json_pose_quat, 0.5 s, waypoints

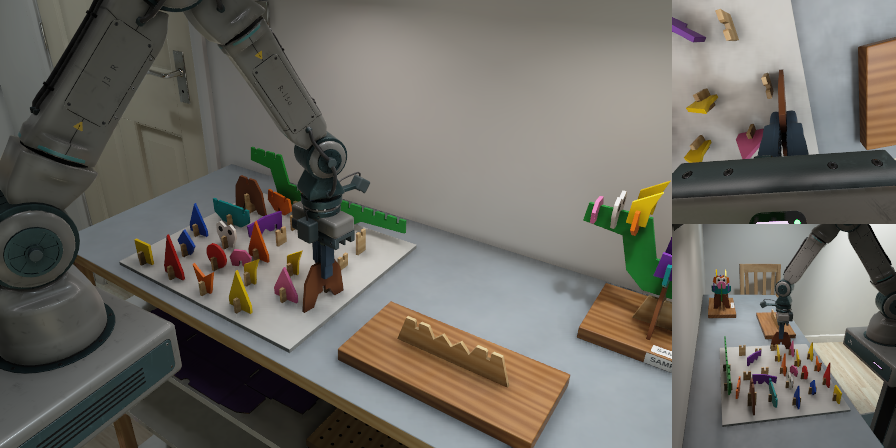R 461 -186 77, 0 0 -100, -22 -98 0, 5. Base. Camera -261 -702 653, 73 49 -48, 55 -83 -2
{"arm": {"position": [0.461, -0.186, 0.077], "rotation": [0.002, -0.994, 0.109, 0.001], "gripper": 0.005}, "base": [0.000, 0.000, 0.000]}

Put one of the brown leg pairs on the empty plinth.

{"arm": {"position": [0.459, -0.201, 0.115], "gripper": 0.000}}
